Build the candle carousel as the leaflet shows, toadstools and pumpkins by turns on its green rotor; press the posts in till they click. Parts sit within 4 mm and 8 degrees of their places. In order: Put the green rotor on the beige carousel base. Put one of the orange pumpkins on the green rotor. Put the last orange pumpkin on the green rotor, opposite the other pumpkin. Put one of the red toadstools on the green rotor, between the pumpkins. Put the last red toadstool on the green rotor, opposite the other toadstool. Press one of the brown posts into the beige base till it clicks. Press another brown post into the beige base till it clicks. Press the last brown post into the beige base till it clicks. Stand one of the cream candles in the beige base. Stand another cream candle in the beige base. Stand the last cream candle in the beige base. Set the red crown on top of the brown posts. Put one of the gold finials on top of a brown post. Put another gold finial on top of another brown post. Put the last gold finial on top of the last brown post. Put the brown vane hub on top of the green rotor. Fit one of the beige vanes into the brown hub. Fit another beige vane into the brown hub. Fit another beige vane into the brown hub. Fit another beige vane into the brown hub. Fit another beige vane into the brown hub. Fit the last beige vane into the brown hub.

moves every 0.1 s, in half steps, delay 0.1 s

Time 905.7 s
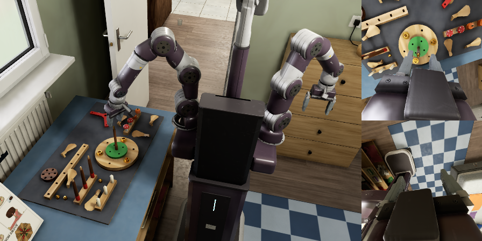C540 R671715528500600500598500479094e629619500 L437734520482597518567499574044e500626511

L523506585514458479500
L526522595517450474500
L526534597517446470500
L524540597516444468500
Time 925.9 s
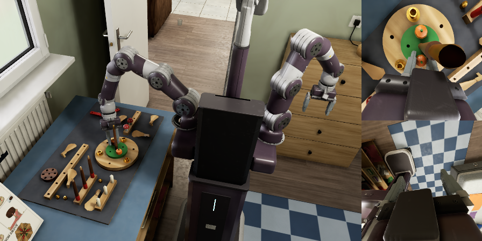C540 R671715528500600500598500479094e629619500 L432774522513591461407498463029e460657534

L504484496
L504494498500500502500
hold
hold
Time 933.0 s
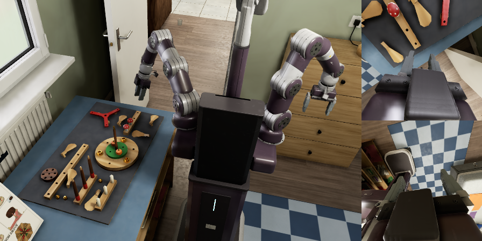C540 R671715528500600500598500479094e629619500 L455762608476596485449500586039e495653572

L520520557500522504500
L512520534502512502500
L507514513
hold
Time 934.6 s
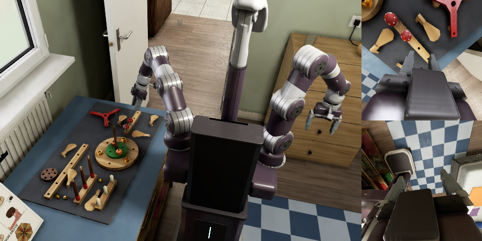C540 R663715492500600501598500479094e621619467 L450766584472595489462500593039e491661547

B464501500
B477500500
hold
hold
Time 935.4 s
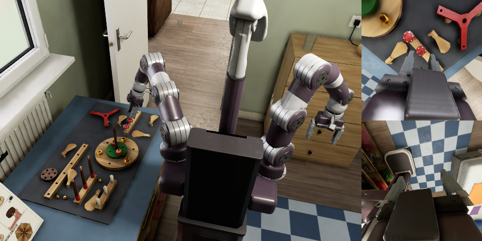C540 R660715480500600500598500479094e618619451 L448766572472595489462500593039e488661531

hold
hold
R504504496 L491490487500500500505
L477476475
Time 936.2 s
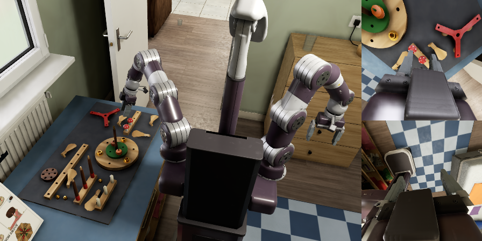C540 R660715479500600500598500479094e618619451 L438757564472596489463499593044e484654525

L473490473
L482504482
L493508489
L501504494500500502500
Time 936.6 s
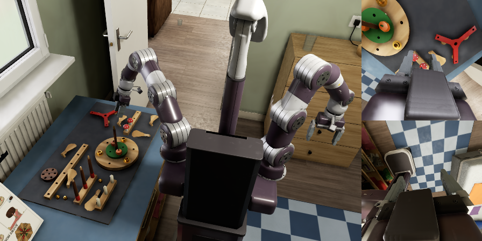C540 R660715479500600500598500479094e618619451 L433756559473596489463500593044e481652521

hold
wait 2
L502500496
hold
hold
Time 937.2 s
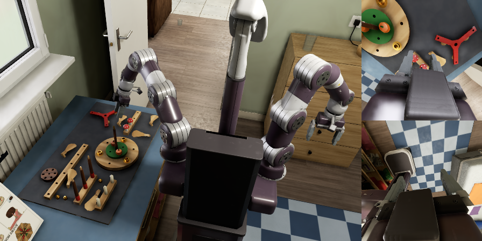C540 R660716479500600500598500479094e618619451 L432756559472595489463500593044e480652521

L513508505
L526518517
L539526528
L550530538
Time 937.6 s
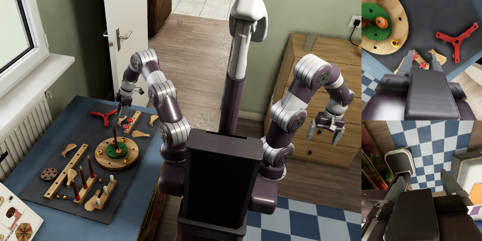C540 R660715479500600500598500479094e618619451 L436758562472595489463500593044e481653523

L552532538
L547532533
L534530522
L521526510
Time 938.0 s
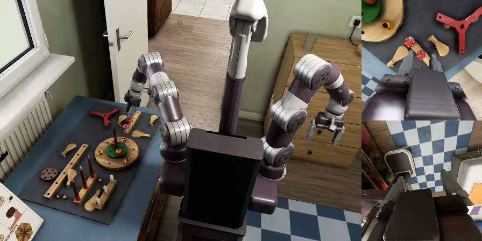C540 R660716479500600500598500479094e618619451 L445765571472595489462500593044e486660529

L510516503
L504504498
hold
hold
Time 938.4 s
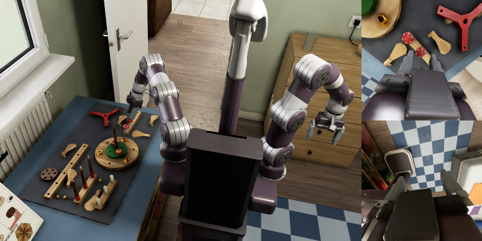C540 R660715479500600500598500479094e618619451 L447768572472595489462500593044e487663531

hold
L503516494500500498500
L503532492
L503538494
L502538496
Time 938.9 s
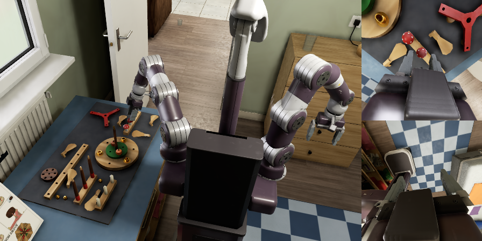C540 R660716479500600500598500479094e618619451 L447772571473596489463500593044e486665532

L502532496
L502522496
hold
L502502496
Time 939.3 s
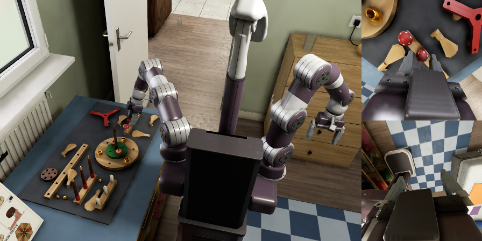C540 R660716479500600500598500479094e618619451 L447778571473596489463500593044e486670534

hold
hold
L504500496500500500460
L504500496500500500460
L502500496500500500468
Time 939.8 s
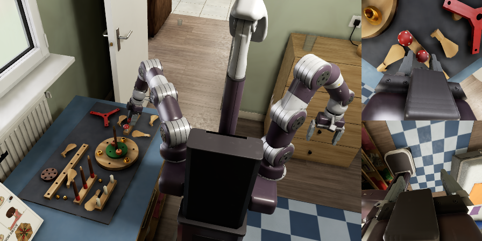C540 R660716479500600500598500479094e618619451 L447779571473596489463500593032e485670534

hold
L502496496
L504480496
L507462493
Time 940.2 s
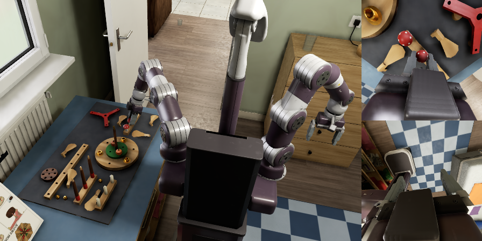C540 R660716479500600500598500479094e618619451 L447779571473596489463500593029e485670534

L521454478
L532452461
L533458441
L525464420498496500500
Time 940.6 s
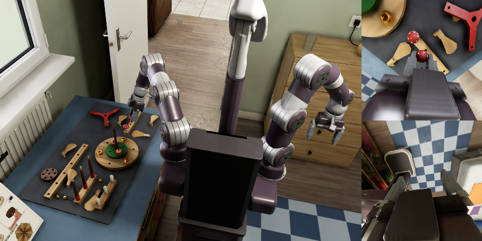C540 R660716479500600500598500479094e618619451 L450769568473596490463499593029e488660530

L507476398498490500500
L491488384498486502500
L477498379498484502500
L471506380498484500500
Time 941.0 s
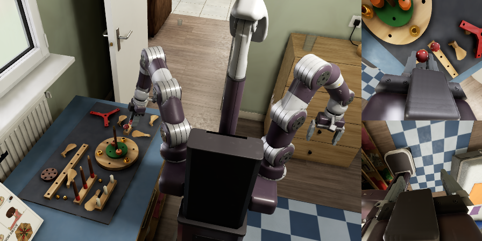C540 R660716479500600500598500479094e618619451 L452764548473596488458499591029e488648520

L471512396498488500500
L477516415498490502500
L484522440
L492524463
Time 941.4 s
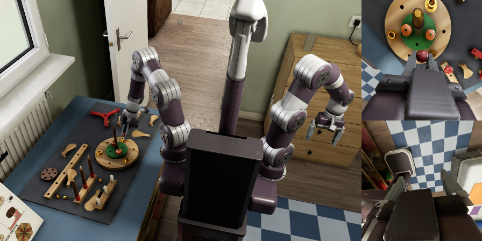C540 R660715479500600500598500479094e618619451 L446766526475596486449500586029e482645510

L500516482
hold
L505502494
hold
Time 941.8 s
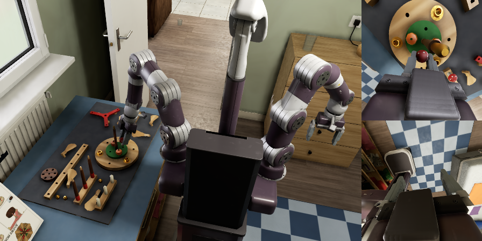C540 R660715479500600500598500479094e618619451 L444768521475596485449500586029e480647509

hold
hold
L504504498
L504508498498500502500
L504512498498500504500
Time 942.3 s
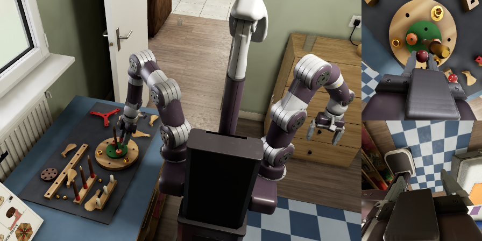C540 R660715479500600500598500479094e618619451 L444769521474595485449500586029e480647509

L504514498498500504500
L504512498
Re462494482 L504510496e468522515
L504512496
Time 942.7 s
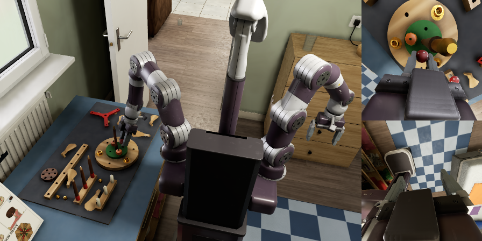C540 R660716479500600500598500479094e618619451 L444771522473595483449501586029e480650511

L505514494
L505512494
L505510494
L507510495
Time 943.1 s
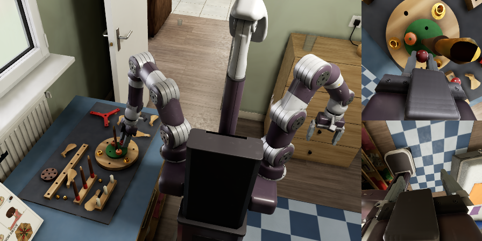C540 R660715479500600500598500479094e618619451 L444773521473595483449501586029e479651512

hold
L504506496
hold
hold
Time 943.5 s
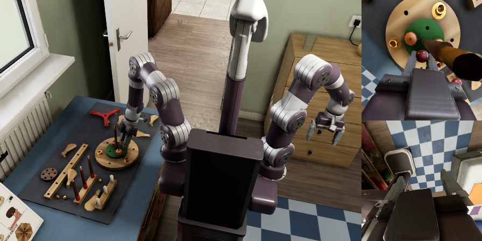C540 R660716479500600500598500479094e618619451 L444774521473595483449501586029e479652512

L504504496500500500515
L504500496
L504484496
L504466498
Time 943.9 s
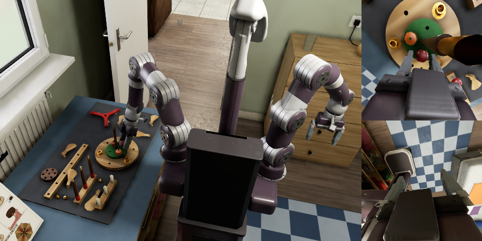C540 R660715479500600500598500479094e618619451 L444773521473595483449501586044e479652512

R504502498 L506456503504500496500
L507456511509496493500
L507470529516492486500
L507486547523488476500
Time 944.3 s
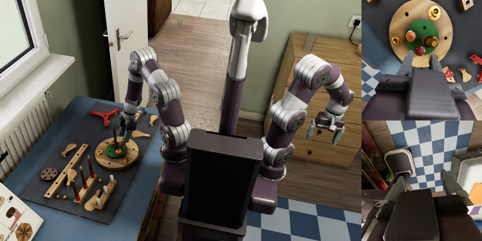C540 R660715479500600500598500479094e618619451 L445764524477596487447498585044e481644508

L504496559531484471500
L501504564536482468500
L500506570536480464500
L499508582541478456500
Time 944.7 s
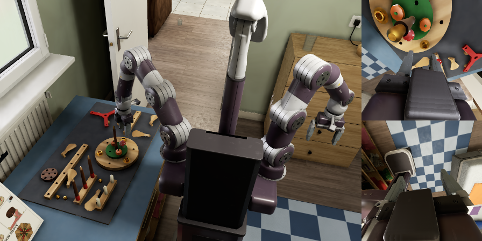C540 R660715479500600500598500479094e617619451 L444763537499600508436493576044e475642507

L497508586543478452500
L494508578539482458500
L493510560528486467500
L496516536519492478500
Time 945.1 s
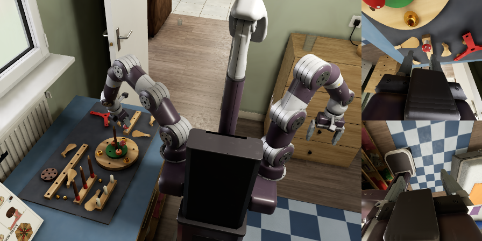C540 R660715479500600500598500479094e618619451 L443765554526590535424497564044e464652507

L500518516511496487500
L501510506507496495500
hold
L504500498502500500500
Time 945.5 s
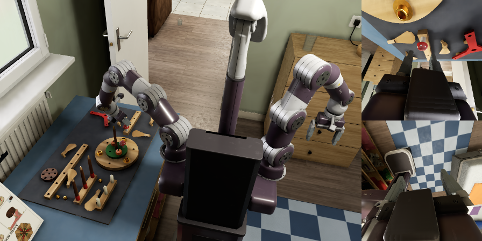C540 R660715479500600500598500479094e618619451 L442767558532585542421499561044e459659508

hold
hold
L504516498
L504534496500500498500
L504544496
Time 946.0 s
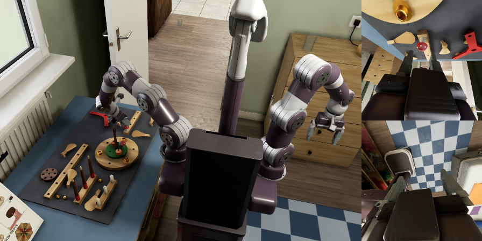C540 R660715479500600500598500479094e618619451 L442769557532585542421499562044e459660508

L504544496500500500500
L504534496
L504524498
R504502498 L504512498
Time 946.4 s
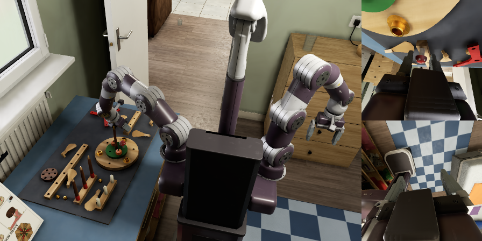C540 R660715479500600500598500479094e618619451 L442778557533585541422501562044e456667510

hold
hold
L504500498500500500460
L504500498500500500460
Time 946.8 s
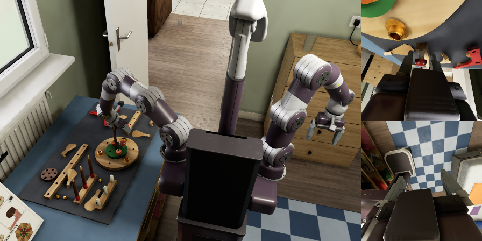C540 R660715479500600500598500479094e618619451 L442779557533585541421500562044e456669510

L504500498502500500460
L504500498502500500490
L504496498500500500490
L504480498500500502490
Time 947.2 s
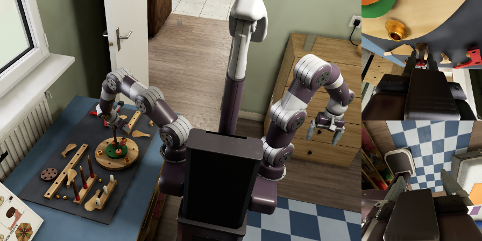C540 R660715479500600500598500479094e618619451 L442779557533585541422500562029e456669510

L502464496
L490462481
L474468461
L458470439
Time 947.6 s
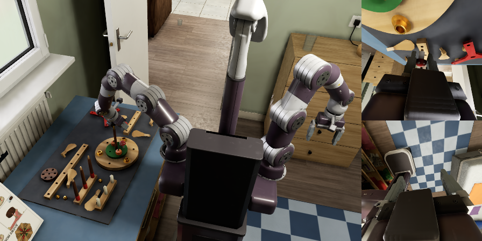C540 R660716479500600500598500479094e618619451 L439772554532585541421499562029e457663508

L448470420
L450468402
L455468393500500500500
L469474394500498500500
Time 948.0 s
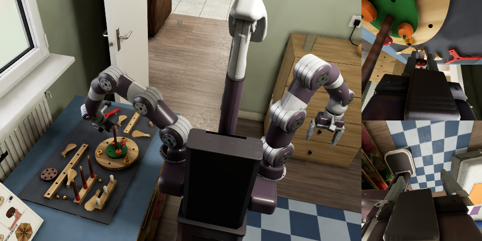C540 R660715479500600500598500479094e618619451 L428766536532585542421499562029e452658496

L485486402
L503506418
L515522435
L519530458
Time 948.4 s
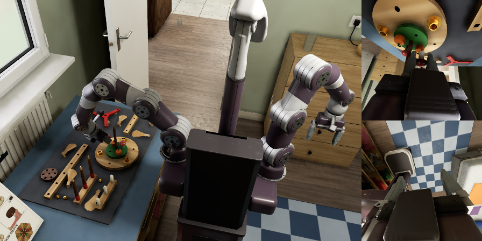C540 R660715478500600500598500479094e618619451 L426764516532585542421499561029e450655482

L519530476
L513520489
hold
hold
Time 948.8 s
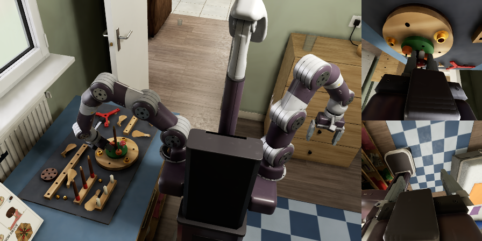C540 R660715478500600500598500479094e618619451 L428769511532585542421500561029e448657479

hold
hold
hold
L504500502
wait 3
L504504500
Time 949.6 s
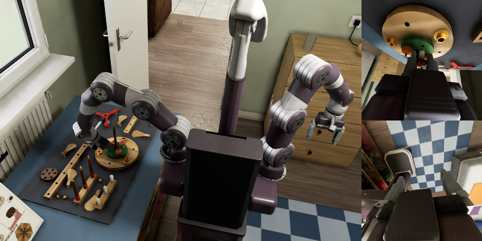C540 R660715478500600500598500479094e618619451 L428769512532585542421500561029e448657479

L504508500500500498500
L502510500500500496500
L502510500
L502510500
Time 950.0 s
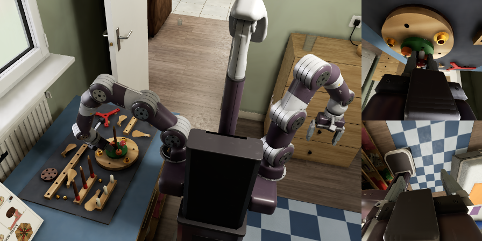C540 R660715478500600500598500479094e618619451 L428771512534584542421501561029e447659479

L504510500500500500500
L504510500
L504510500
L504510498
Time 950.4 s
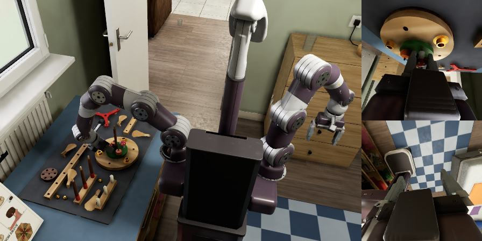C540 R660715478500600500598500479094e618619451 L428773512534584541421502561029e446661480

L504510498
L504508500
L504504500
hold
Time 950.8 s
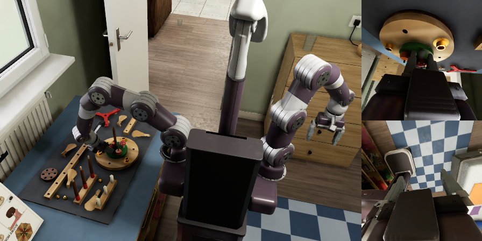C540 R660715478500600500598500479094e618619451 L428774512534584542421502561029e445662480

hold
L504502500500500500510
L504498500
L504482500
L504462498
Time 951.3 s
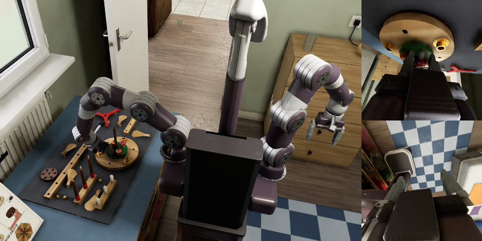C540 R660715478500600500598500479094e618619451 L428774512534584542421502561039e445662480

L505448494
L501442488
L496438467498500502500
L490438447493500505500
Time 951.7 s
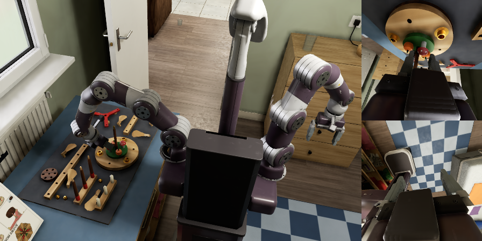C540 R660715478500600500598500479094e618619451 L428764510534584542421501561039e449654478

L484436426485502512500
L478434411476502519500
L468438404469500525500
L461446399467500527500
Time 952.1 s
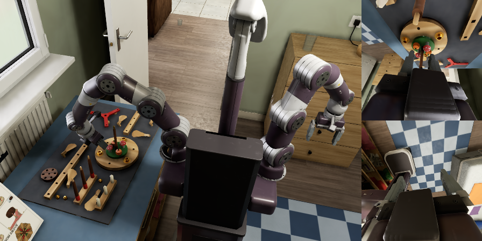C540 R660715478500600500598500479094e618619451 L424750495525591532421500561039e458641471

L455460396467502525500
L453474398469502523500
L459492411474500519500
L472506425480500516500
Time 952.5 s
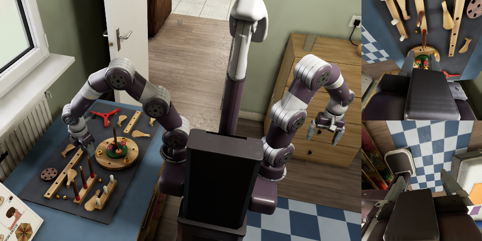C540 R660715478500600500598500479094e617619451 L414740473508599510421500562039e466634466

L486516446487500511500
L494520467491500507500
L500514484
hold
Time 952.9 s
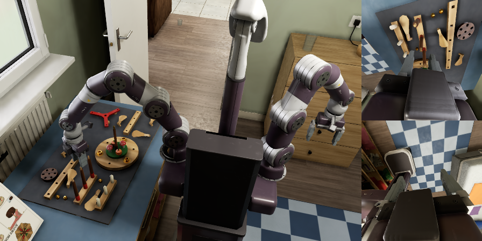C540 R660715478500600500598500479094e618619451 L410743461500600500421499561039e465635463

hold
hold
L504500500500500500491
hold
hold
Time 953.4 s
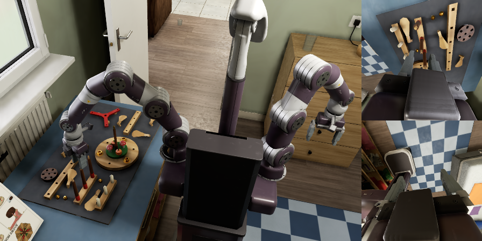C540 R660715478500600500598500479094e618619451 L410743460499600499421500561037e465635462

hold
L502510500
L504528498
L504548498
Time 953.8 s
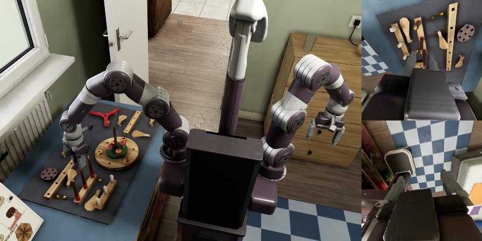C540 R660715478500600500598500479094e618619451 L410744460499600499421500561030e465635463

L504560498500502500500
L504564498
L504560498500500500500
L504548500
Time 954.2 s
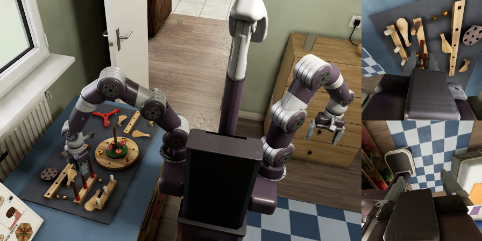C540 R660715478500600500598500479094e618619451 L410756460500600500422500562030e458642462

L504536500
L504522500
hold
hold
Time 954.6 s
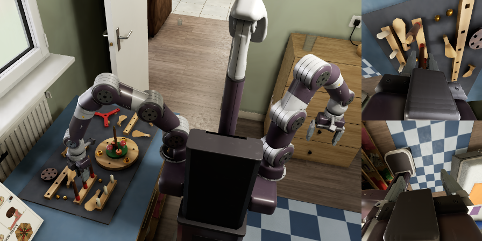C540 R660715478500600500598500479094e618619451 L410765460500600500421501562030e454647462

hold
L502500498500500500470
hold
hold
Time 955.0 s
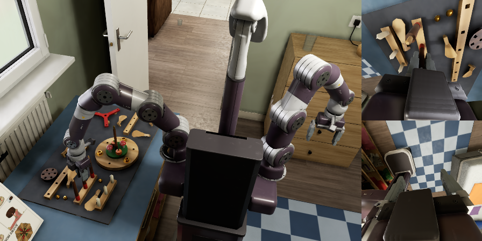C540 R660715478500600500598500479094e618619451 L410765460500600499421501562013e453647462

hold
L504490500
L504470500
L512454501
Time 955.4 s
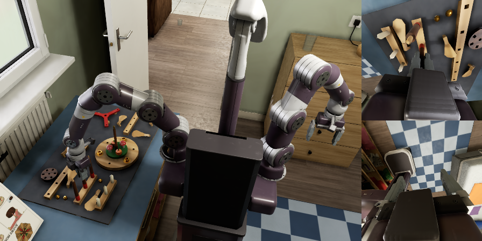C540 R660715478500600500598500479094e618619451 L410763460500600499421500562013e454647462

L522444504
L540442516
L565446533
L580456555
